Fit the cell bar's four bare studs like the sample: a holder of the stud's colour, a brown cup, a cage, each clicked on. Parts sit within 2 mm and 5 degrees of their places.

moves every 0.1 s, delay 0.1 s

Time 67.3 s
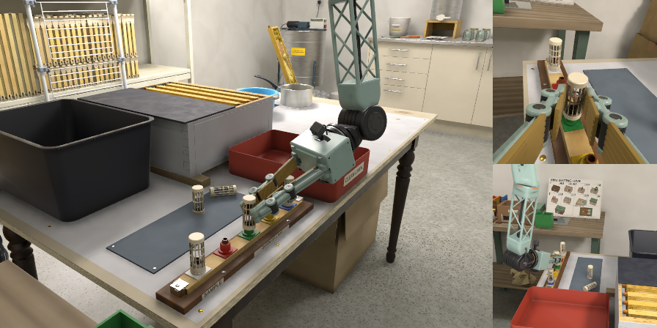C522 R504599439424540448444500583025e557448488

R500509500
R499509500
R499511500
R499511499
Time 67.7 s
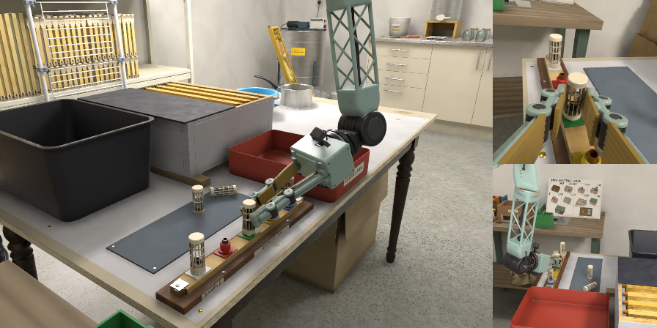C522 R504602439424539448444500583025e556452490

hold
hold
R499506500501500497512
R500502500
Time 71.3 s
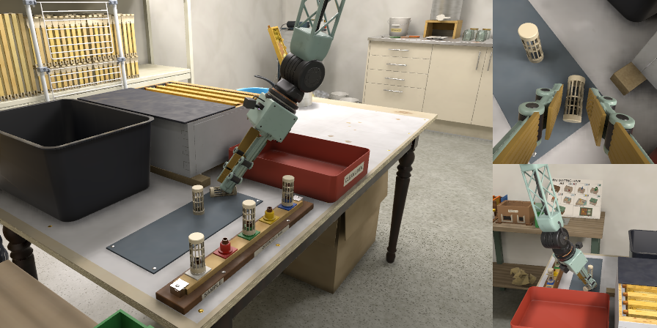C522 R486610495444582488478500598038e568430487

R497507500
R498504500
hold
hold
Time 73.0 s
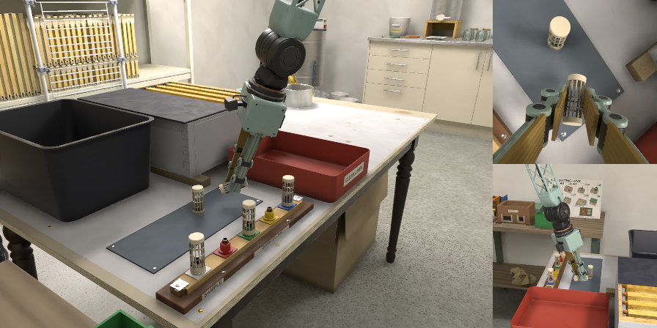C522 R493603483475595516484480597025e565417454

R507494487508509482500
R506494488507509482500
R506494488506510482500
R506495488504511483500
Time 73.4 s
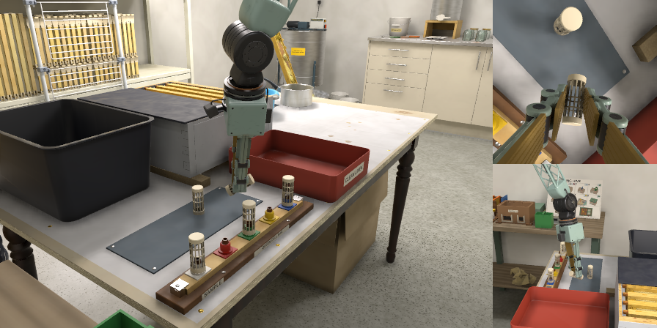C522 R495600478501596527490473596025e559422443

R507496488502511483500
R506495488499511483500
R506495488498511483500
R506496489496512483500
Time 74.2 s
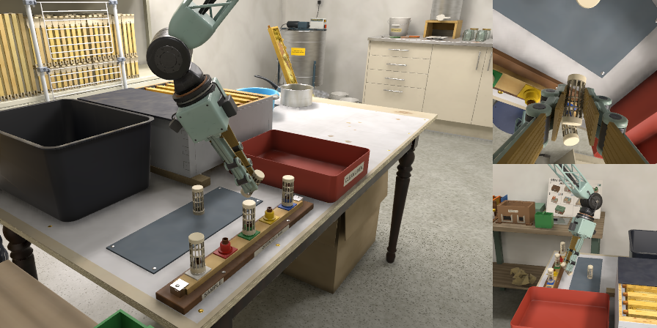C522 R501595468550585514508480598025e544446443

R507497487489510484500
R508497486488509484500
R509497484488508484500
R510497481488507483500
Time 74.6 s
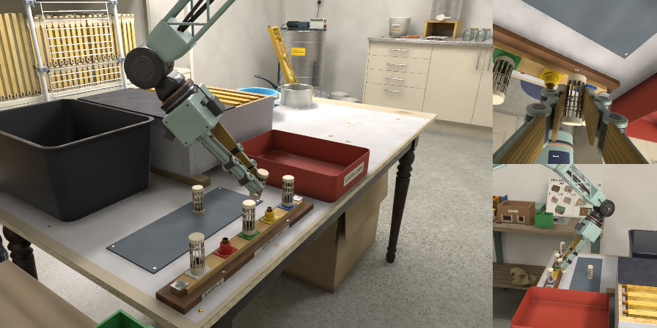C522 R504593462567574495518490598025e538461449

R510500480489506485500
R509505483492503488500
R507507488495502492500
R504505494497501496500
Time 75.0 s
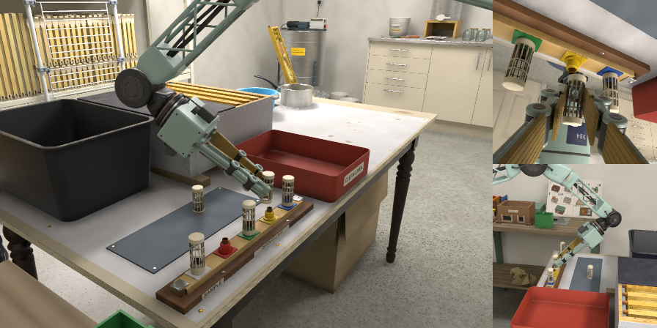C522 R507594455579559483522499597025e534475451

hold
hold
hold
R500504500
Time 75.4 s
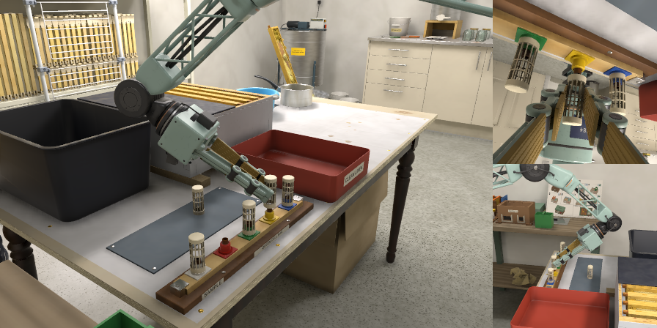C522 R508594454580557481523500597025e534476452

R499509500
R499511499
R500511499
R501510500
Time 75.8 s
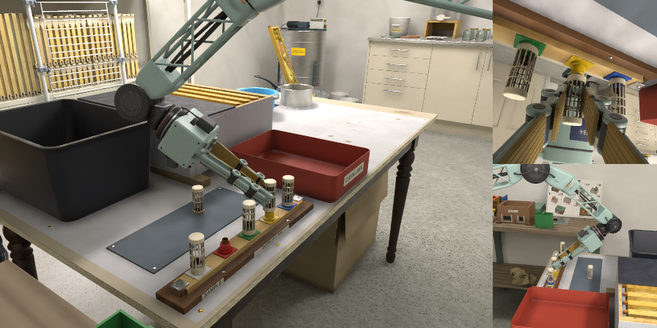C522 R508598454580557481523500597025e533480451

R500510500
R500510500
R501509500
R501509500
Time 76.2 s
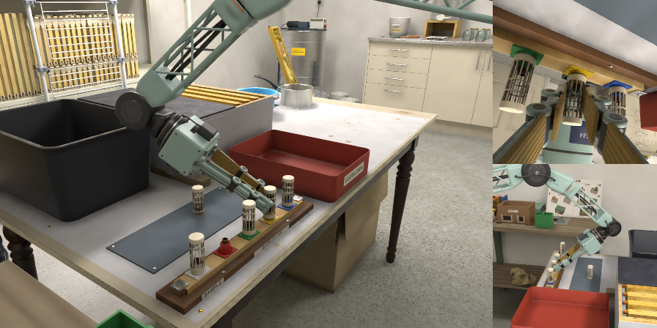C522 R508601454580557481523500597025e533482452

R502512500
R502513500
R502512499
hold
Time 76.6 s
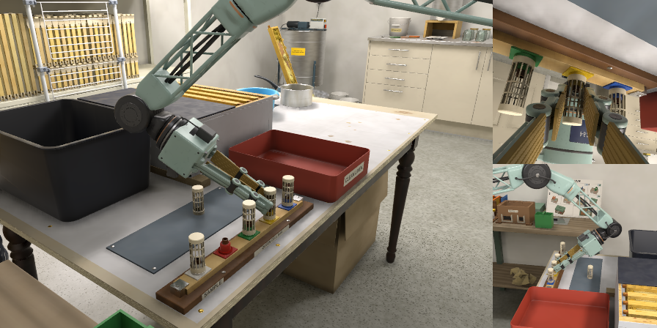C522 R508602454581556481523500597025e532484452

hold
R501506500501500502512
R500502500
R500501500
hold
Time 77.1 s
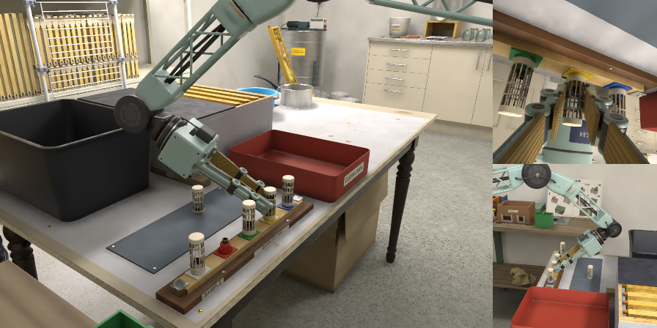C522 R508602454581556481523499597032e532484451

R499498500500500501500
hold
hold
hold
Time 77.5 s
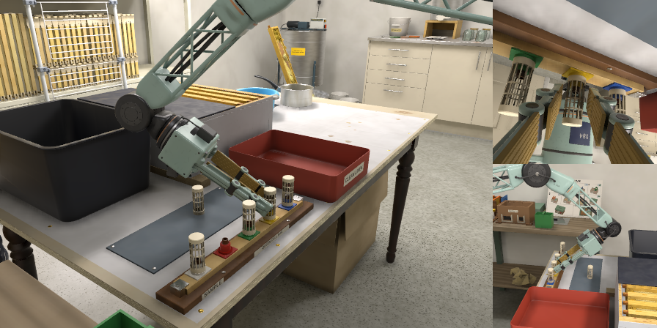C522 R508602454580557481523500597038e532482451

R491492503501500505500
R481486507502500510500
R476483510503500515500
R476489511504500518500
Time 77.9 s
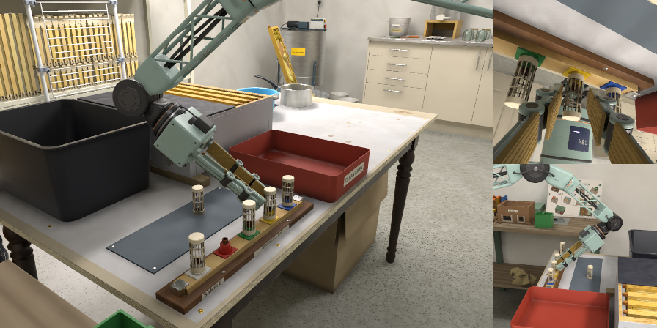C522 R501598456573566483523500597038e535474452

R478491510505501519500
R478493510505501520500
R479495510505500520500
R480495510505499521500
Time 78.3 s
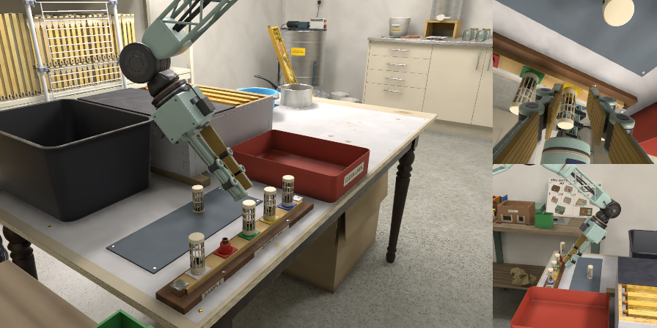C522 R493595460553584487524500597038e541455452

R480495510505499521500
R479496511505500521500
R478496511505500521500
R477497512506500521500
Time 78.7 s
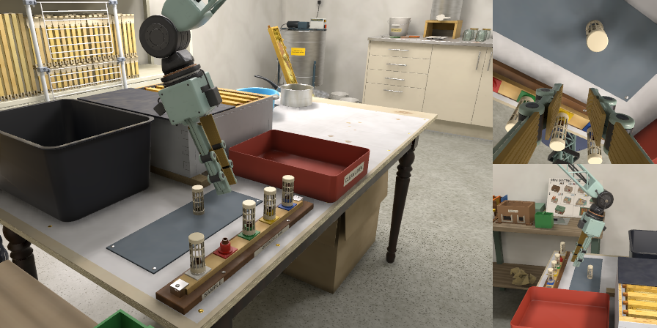C522 R484594465528596493523501597038e550438451

R473497514506500521500
R469499515505500519500
R473503514503500514500
R479506510502500509500
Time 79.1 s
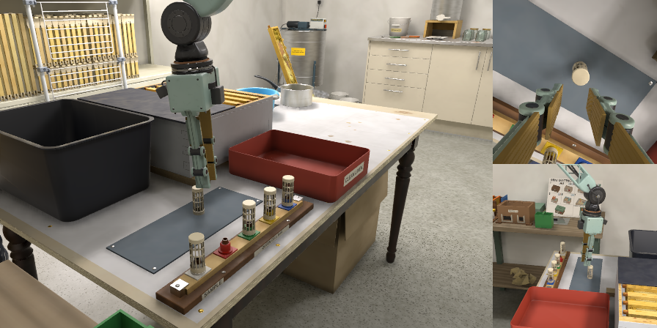C522 R472593470504600499523500597038e555430452

R489505506
R496502502501500502500
R500500500
hold
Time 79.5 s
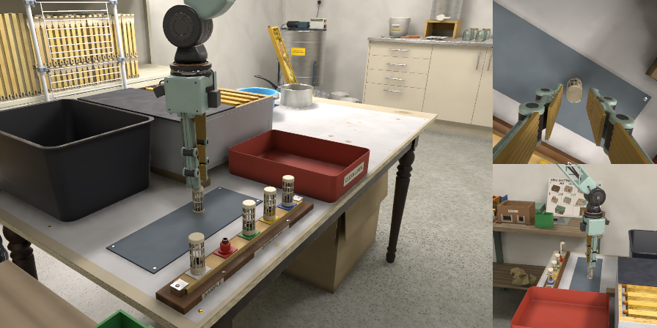C522 R469594472500600500523500597038e554430452

R500502500
R500511500
R500521500
R500523499
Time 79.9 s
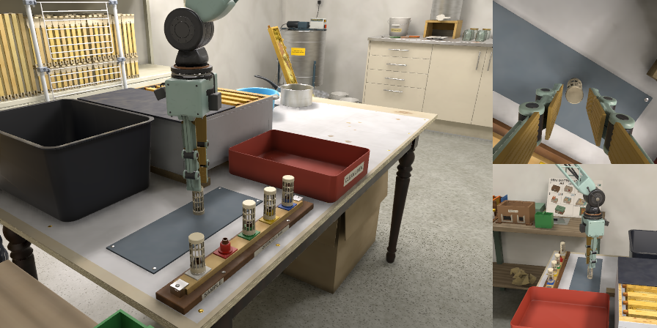C522 R470597472500600500523500597038e554431452

R500517499500500501479
R500508500
R500503501
hold
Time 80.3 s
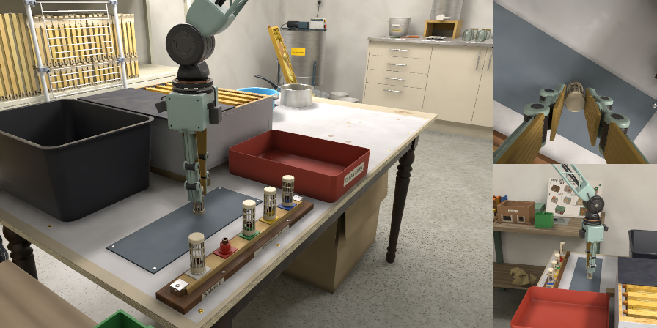C522 R469603472499600500523500597026e551435453

hold
hold
hold
R503490491
R507479481
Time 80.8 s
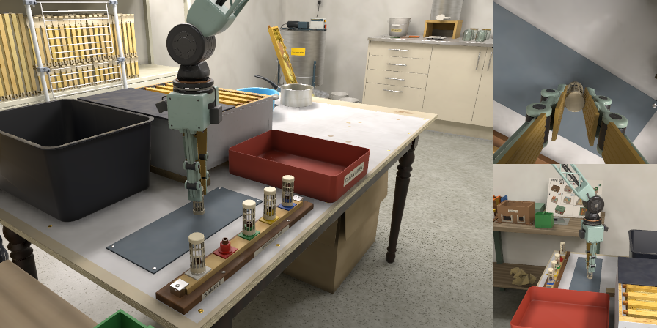C522 R470603471499600499523501597025e552434452

R513473467
R516477457501500499500
R518483451
R518485449
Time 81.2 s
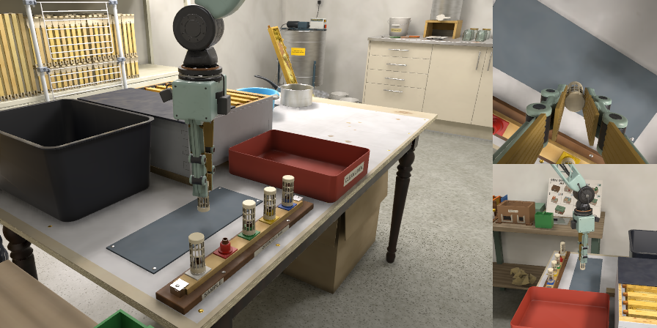C522 R475593457498600501523499597025e557425444

R518489448
R519490448
R519492448
R518495450
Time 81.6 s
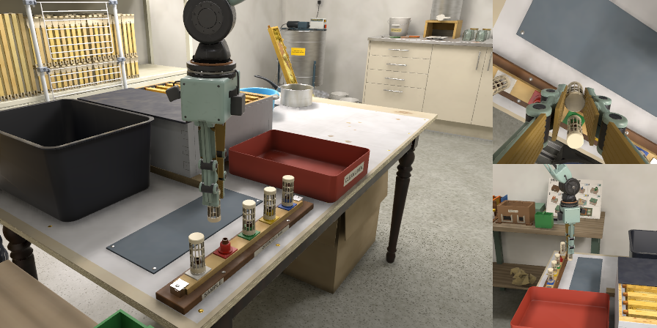C522 R484588433498600502523499597025e563414427

R514500460
R510503474
R505504488
hold
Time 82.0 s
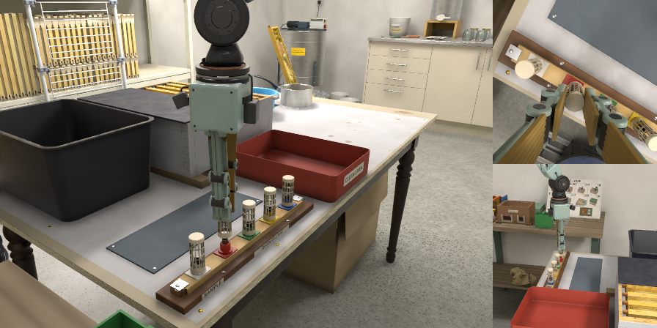C522 R489588421499600502523499597025e564412420

R499500500
hold
hold
hold
R500504500
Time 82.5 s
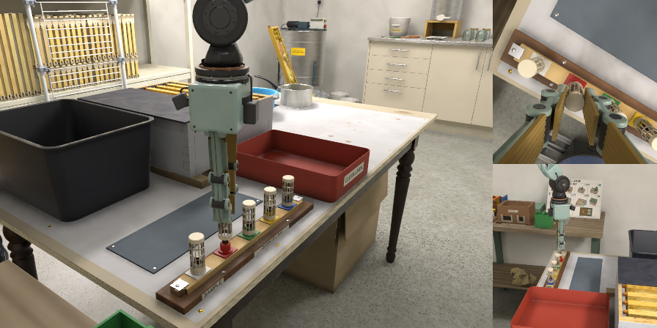C522 R489588420500600501523500597025e564412420

R500508500
R499510500
R499510500
R500509500
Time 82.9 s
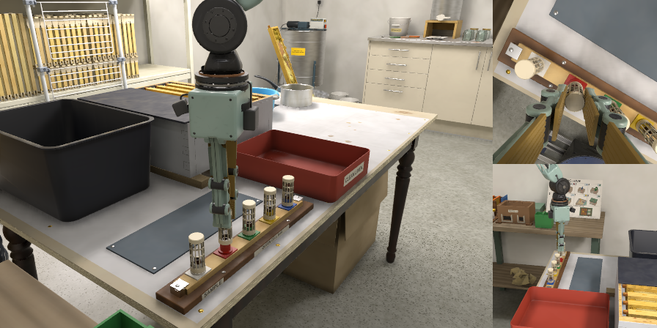C522 R488592420500600501523499597025e562415420

R500510500500500501500
R500510500
R500511500
R500511501
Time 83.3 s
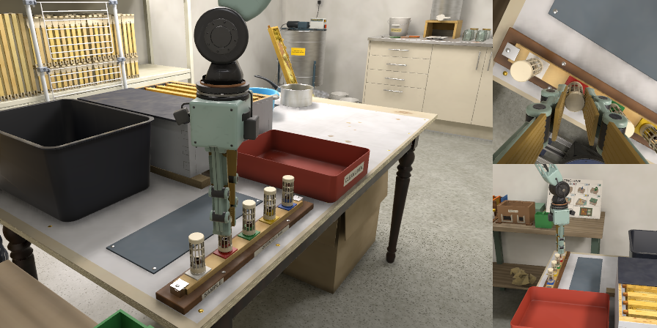C522 R488595420499600501523500597025e560417420

R500513501
hold
hold
R500507500500500500512
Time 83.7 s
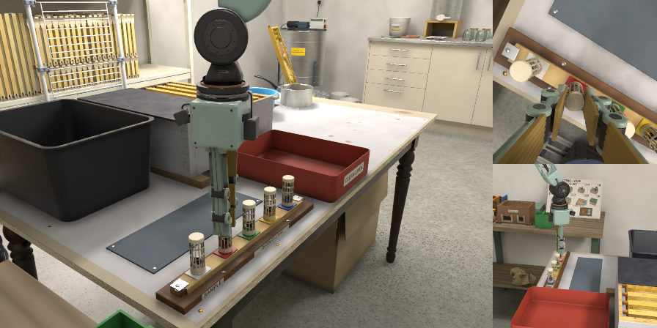C522 R488596420499600500523500597025e560417420

R500502500
R500500500
hold
hold
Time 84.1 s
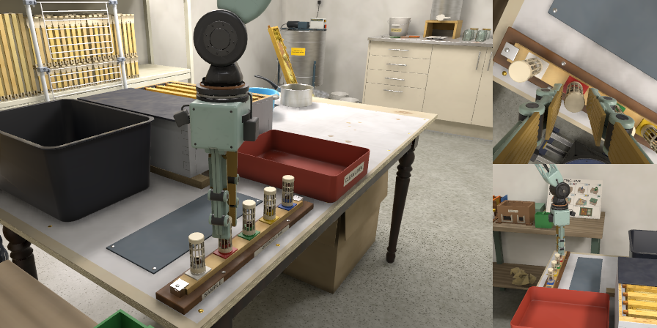C522 R488596420499600500523500597037e560417421

hold
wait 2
R500489500
R500477500
R501466500
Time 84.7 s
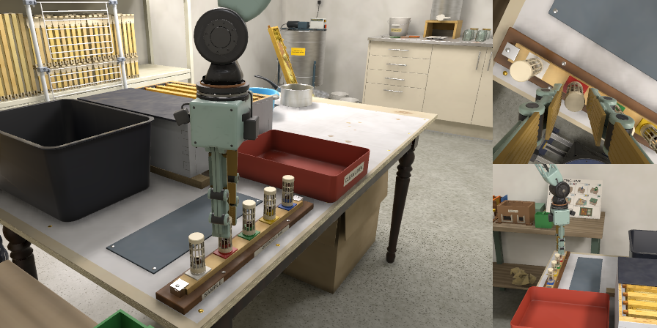C522 R488594420499600500523500597037e561416421

R500463500
R500460500
R500460500501500499500
R500469500
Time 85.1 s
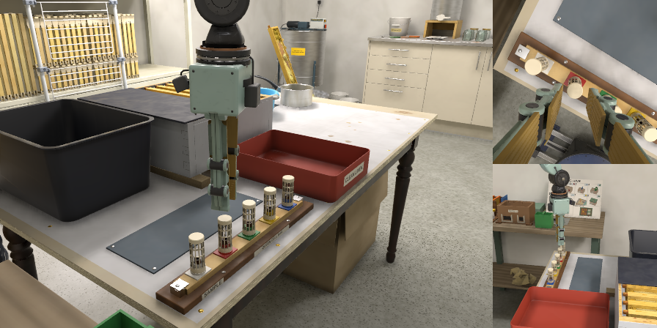C522 R489577420498600500523500597037e571404420

R500480500
R500492501
hold
R500500500
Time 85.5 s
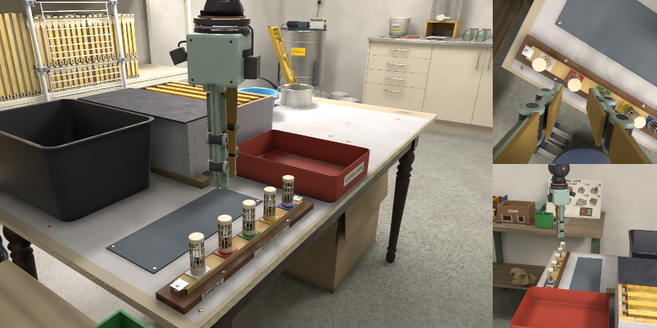C522 R489569421499600501523499597037e573402420

hold
hold
hold
hold
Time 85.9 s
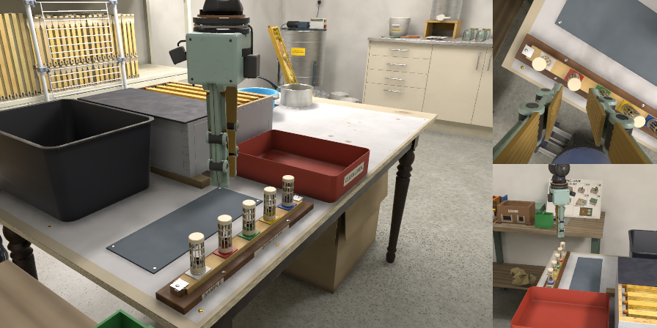C522 R489569421499600501523499597037e573402420

hold
hold
hold
hold
